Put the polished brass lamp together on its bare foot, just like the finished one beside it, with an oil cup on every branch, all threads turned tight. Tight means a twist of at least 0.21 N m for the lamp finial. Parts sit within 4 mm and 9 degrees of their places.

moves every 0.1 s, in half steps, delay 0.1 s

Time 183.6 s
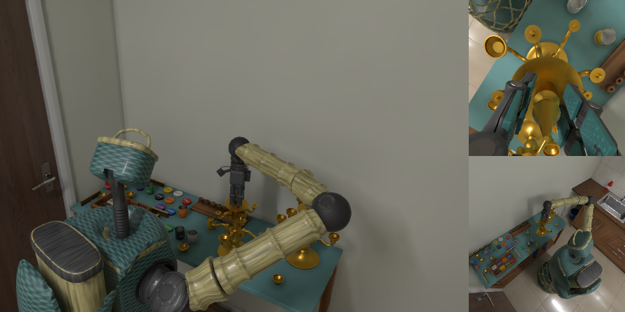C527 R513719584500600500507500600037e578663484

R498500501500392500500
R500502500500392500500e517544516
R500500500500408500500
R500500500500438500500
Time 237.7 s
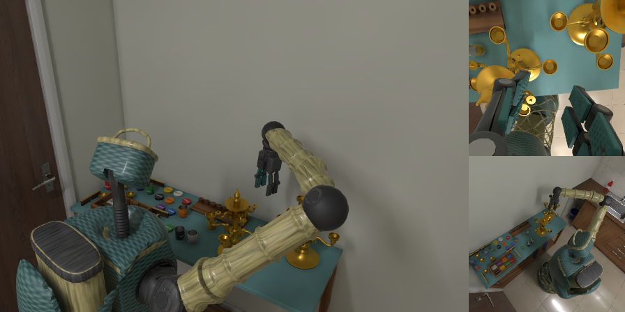C527 R540696573496600502560504420053e564638455

B500500521
R497500503 B500500535
B500500547
R497500503 B500500557
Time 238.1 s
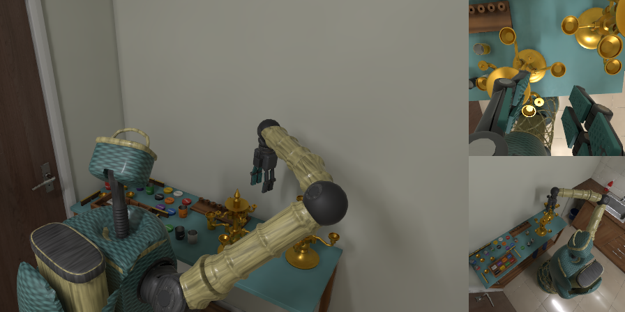C527 R537696578496600502563504422053e565638463

B500500566
R497500503 B500500572
B500500575
B500500576
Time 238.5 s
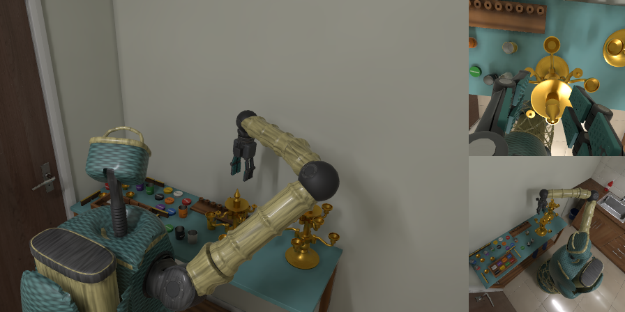C527 R514696601496600501577504437053e566638492

B500500574
B499500569
B499500561
B500500552
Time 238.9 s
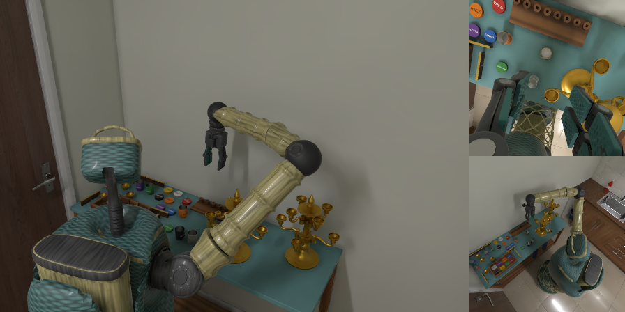C527 R485696620496600499589503455053e559637525

R502500499 B500500539
B500500526
R503498497 B500500512
hold
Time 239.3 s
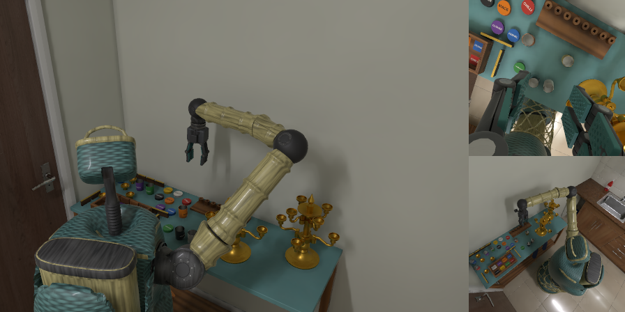C527 R467697628496600499594503466053e553637543

hold
R500500500
hold
hold
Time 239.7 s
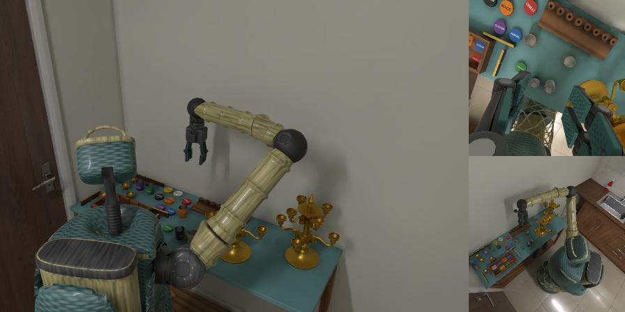C527 R467696628496600499594504467053e553638543

R487508506
R473520516
R450536529
R431550541e447496561
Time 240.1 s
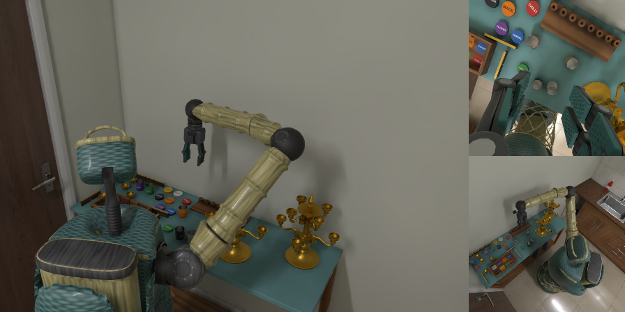C527 R463699630496600499594504467053e551637545

R417562549499502498500e435500577
R409570554e426502582
R407570554502500499500e422506581
R406570555502500499500e419512580
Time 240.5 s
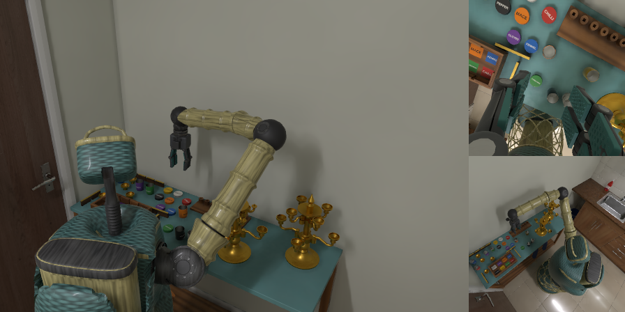C527 R446713641497600498594502466053e537636561

R406570555e415518579
R406572555e414522575
R405570553502502499500e413526573
R407570554e412532570
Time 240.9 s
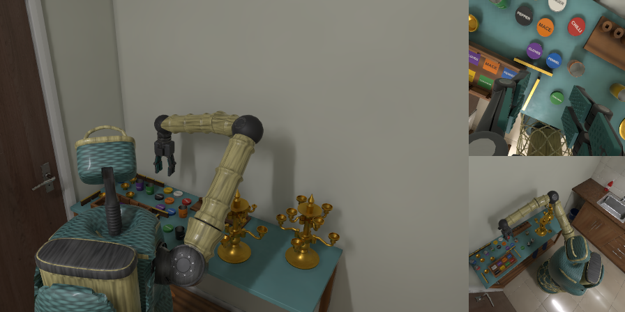C527 R426728653498600498594501466053e518640578

R406570555e409538566
R407570554e408544562
R407570554e407546559
R407570554504502499500e406552557
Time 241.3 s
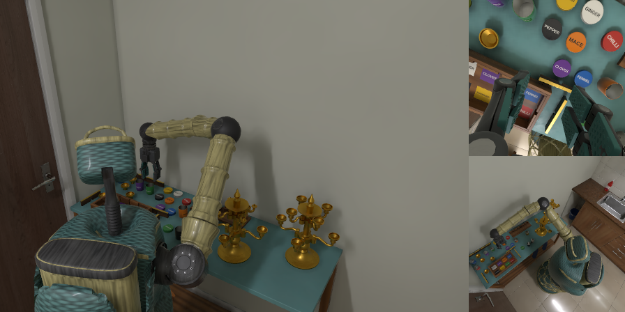C527 R406742665499600498594500465053e498648593

R407570554e405558553
R409570554e405562546
R420562548e413558538
R433550541e427552530
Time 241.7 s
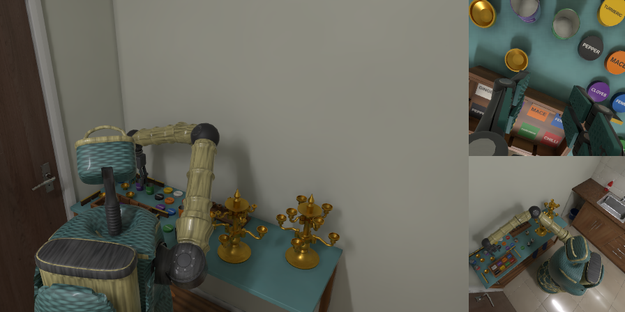C527 R389755675500600499593500464053e478661604

R452534527e449538519
R470522517502502499500e467524510
R488508508
hold
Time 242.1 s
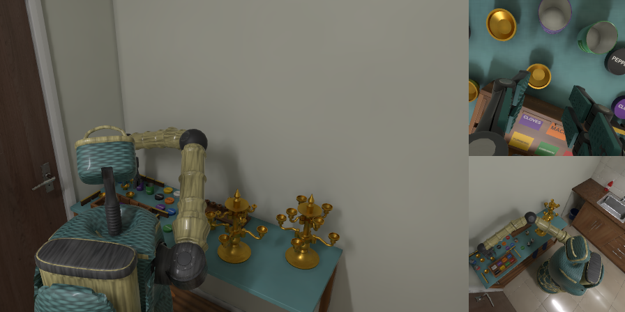C527 R378764682500600499593499464053e466670609

R500500500
hold
hold
R497510503
R492522507
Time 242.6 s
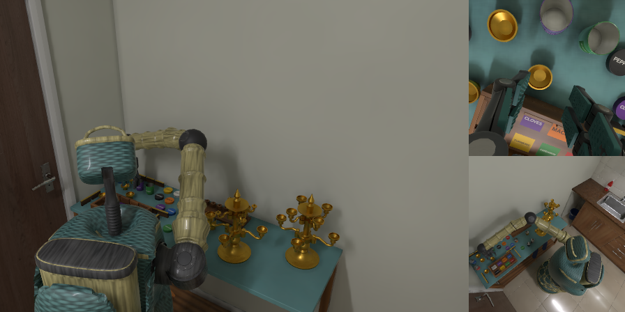C527 R378764682500600500593500464053e465670609

R488542510
R488556510
R491560505e490538515
R494558502
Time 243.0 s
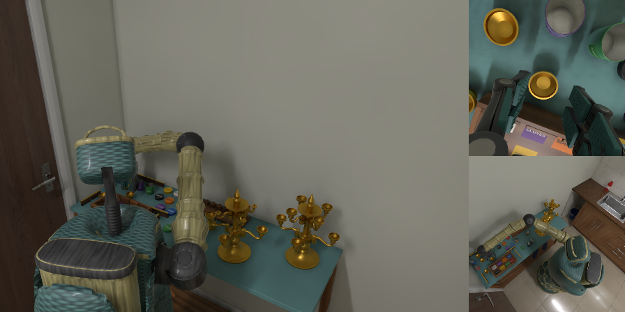C527 R376772684500600500593500464053e462675611

R496546501501500502500
R496536501
R500520500
R500510500
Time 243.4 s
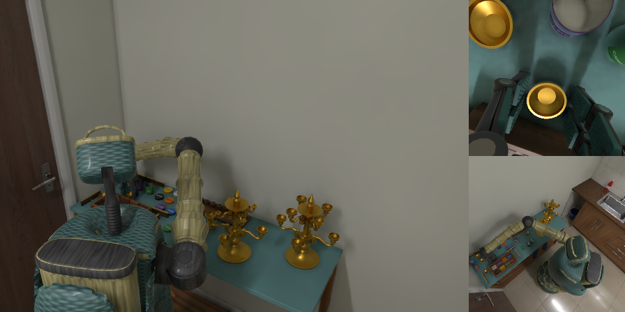C527 R375783685500600499593500464053e460681613

hold
R499502498502500499460
R500500500500500500460
R500500500500500500460
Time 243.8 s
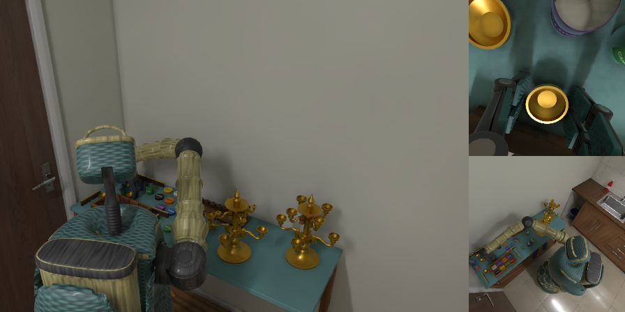C527 R375784684500600500593500464053e460681614

R500500500500500500460
R499498498500500500490
R500494500500500500490
R502488499500500500490
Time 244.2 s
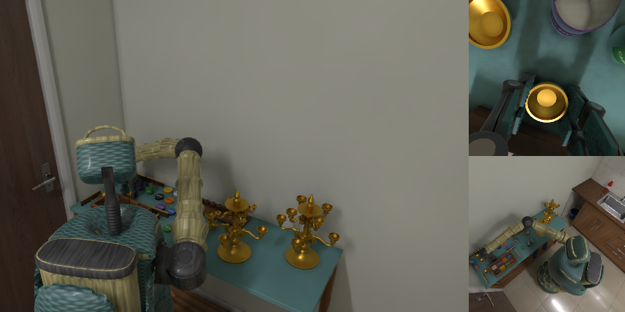C527 R375784684500600500593500464041e460681614

R502478499
R500468500
R498450501e506480492
R502434499e512474490
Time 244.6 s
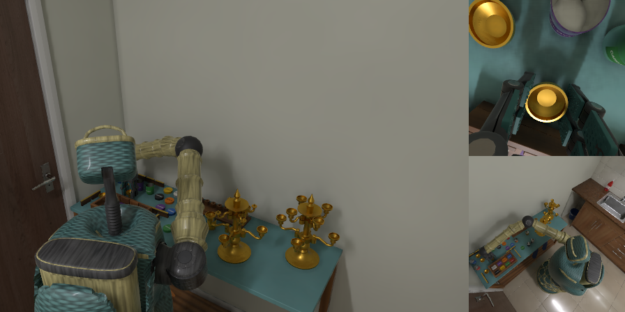C527 R375780684500600500593500464041e460679613

R512418492500498500500e520456484
R527414484500494500500e534446480
R554428465498490501500e564444477
R582448451498486501500e592446473
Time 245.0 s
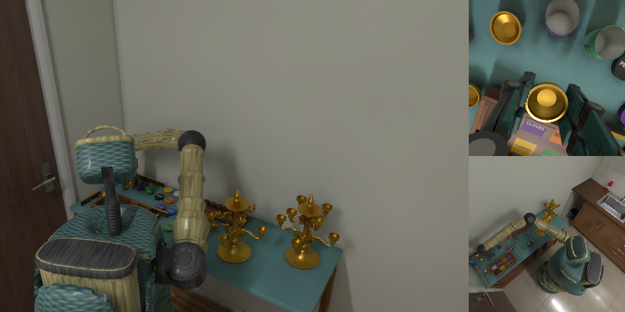C527 R377766683500600500594501465041e465670609

R600460444498484501500e607446467
R605462438498482499500e610452462
R604462436498482499500e611458459
R607464438496482499500e611462453
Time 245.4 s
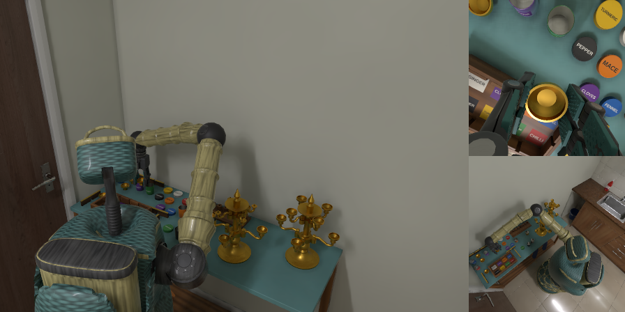C527 R397754671499600500597501477041e487658602

R609462437496482499500e610468449
R606464436498482499500e609474445
R608462435498482499500e609478439
R609462437498482499500e606482434
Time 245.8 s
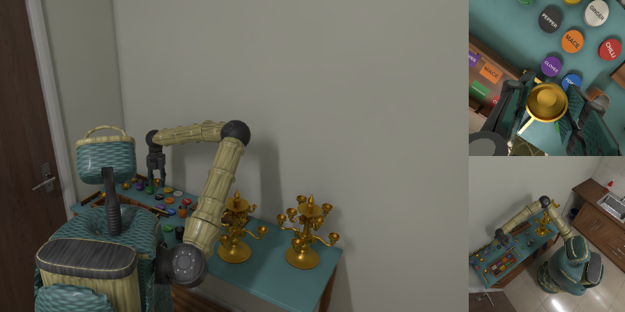C527 R419747657499600500599501490041e511651591

R609464437496482499500e605490432
R605464438496482499500e602494428
R605462438498482499500e598500423
R606462436497482497500e597504419
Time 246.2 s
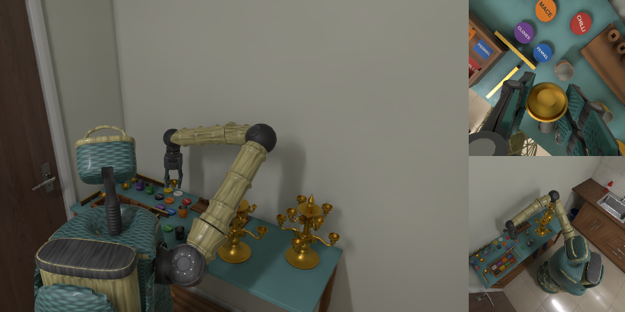C527 R442739644499600498600501503041e534648575

R606464436497482497500e594510416
R607464438498482499500e593516412
R607464438498482499500e590522409
R607462438498482499500e586528408
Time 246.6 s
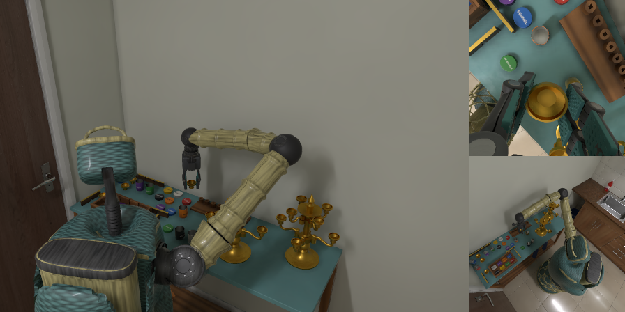C527 R464731630500600498599501516041e555650557

R605462438497484497500e581534407
R603464439497484497500e575540407
R593468446497484497500e563540417
R576474455498486499500
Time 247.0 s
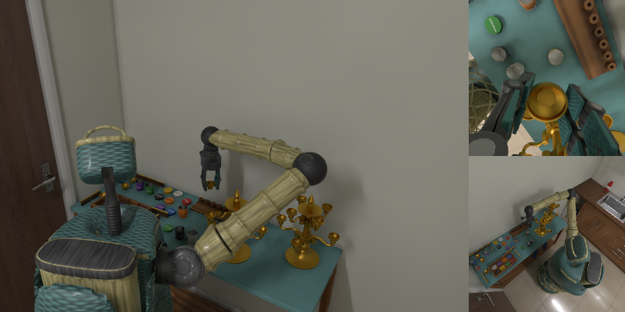C527 R487723617500600497596500528041e573657536

R553482468498490499500
R534488480
R514494492497498497500
hold
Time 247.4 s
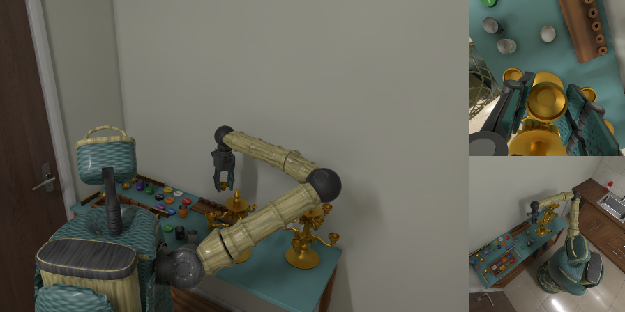C527 R499719609501600497594501535041e581664524

R498500501
hold
R501500498
R510500491
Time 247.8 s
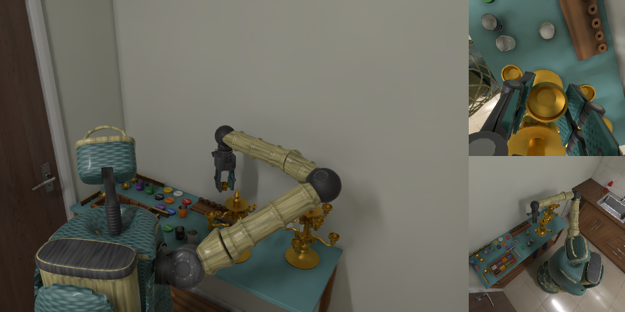C527 R500719609502600496593500536041e581663524

R520502484
R527510478
R529520477
R518526484
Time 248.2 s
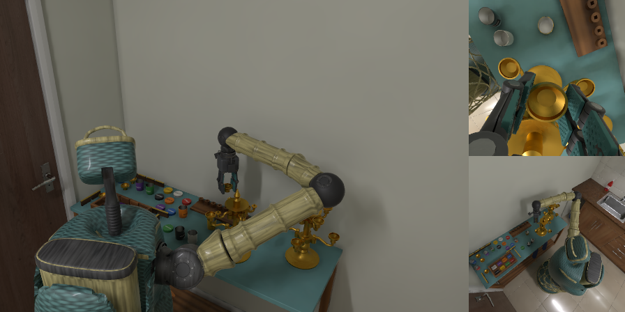C527 R504720606501600496593500536041e584667520

R506526492e513524496
R499524496e509518502
R499520498
R501510498501500502500
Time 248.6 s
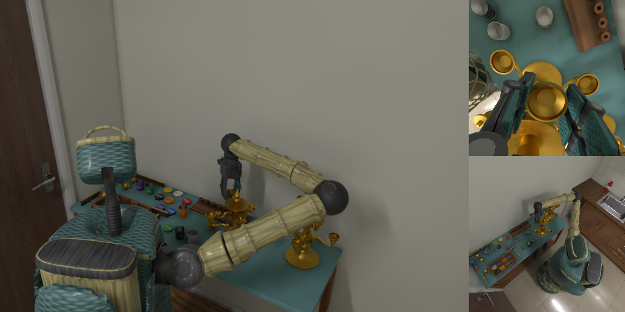C527 R506726603502600496593500536041e587672518

hold
hold
R498500499
R498500499499500498512
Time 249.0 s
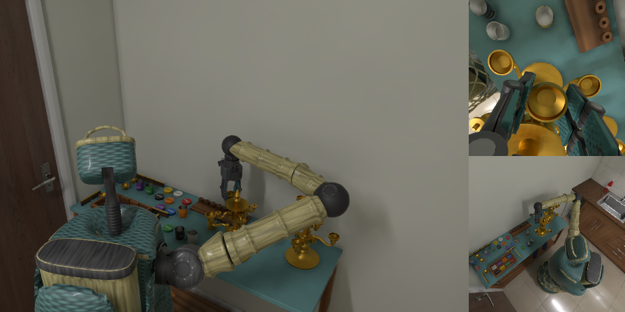C527 R506727603501600496593501536041e587673518

hold
hold
hold
R498496501
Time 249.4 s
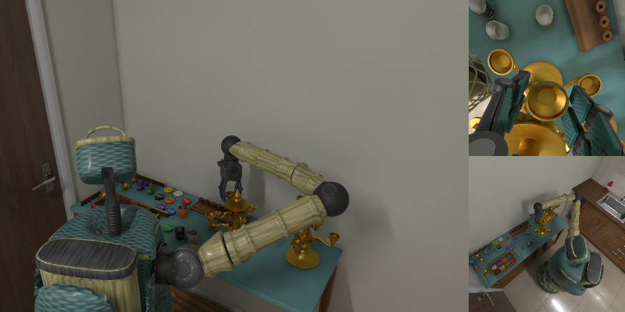C527 R506727603501600496593500536053e587672518

R499484502
R497470503
R492450507500498500500
R483440513
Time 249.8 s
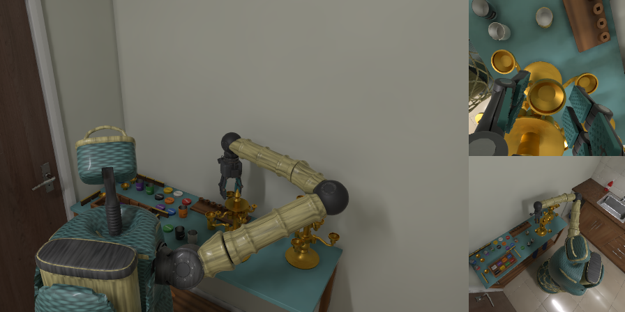C527 R506723603501600496593500536053e587671518

R464456527500494500500
R441482540500490500500e462458557
R421504557500486500500e450456579
R407518567501484502500e439456591
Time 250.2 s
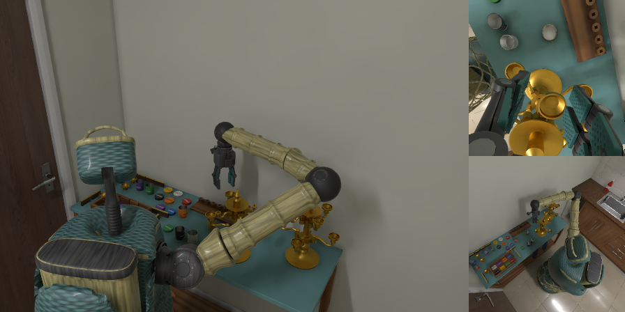C527 R497715610502600496591500541053e580662525

R401522568501484502500e432462595
R401522568502484501500e428468596
R399526569502482501500e426476597
R400528571502482501500e424484595
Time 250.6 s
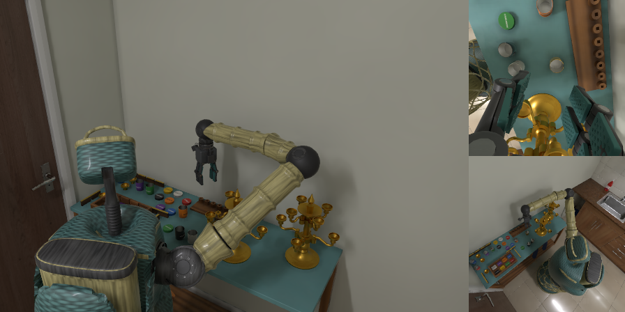C527 R476719625502600496586500552053e566653545

R400530571502484501500e423492591
R401532568503484503500e421498588
R403534568503482503500e421504586
R405536567502482501500e418510584
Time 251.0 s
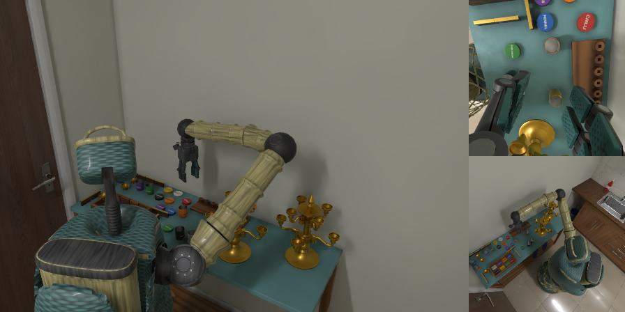C527 R456726640502600497578500562053e548651565

R403540568502484501500e417518580
R405544565502484501500e416522577
R406544565503484503500e417528572
R407544567503484503500e414532571
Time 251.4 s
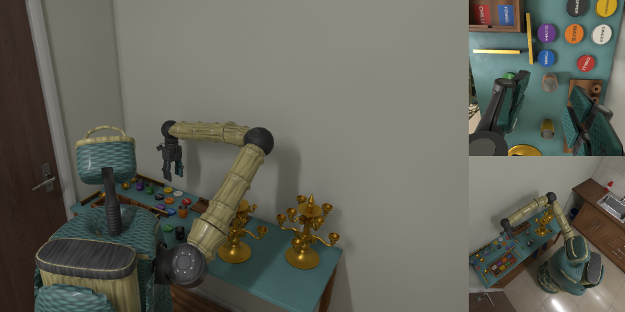C527 R435734655502600497570501571053e530654583

R407546567502484501500e413536567
R407548567502482501500e408540564
R406548565502482501500e409544558
R407546567503484503500e406548555
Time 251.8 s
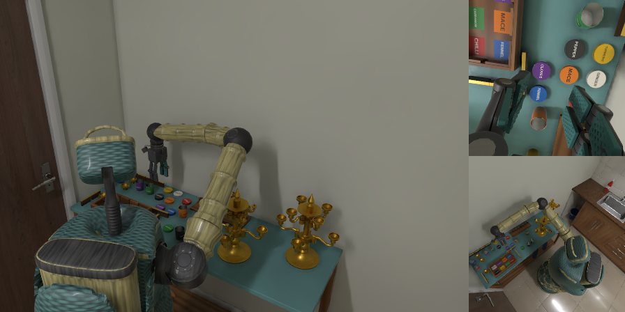C527 R415744669502600498560501580053e511662598

R407546567503484503500e404550549
R407546567502484501500e401556546
R407546567504482501500e397558540
R407546567504482501500e394562535
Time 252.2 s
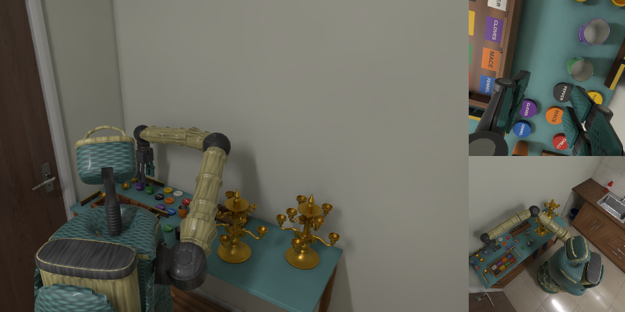C527 R395753683501600498550501586053e489673609

R408546564502484501500e388568531
R410546564502484501500e387568521
R421542557504486501500e396564514
R435532548504488501500
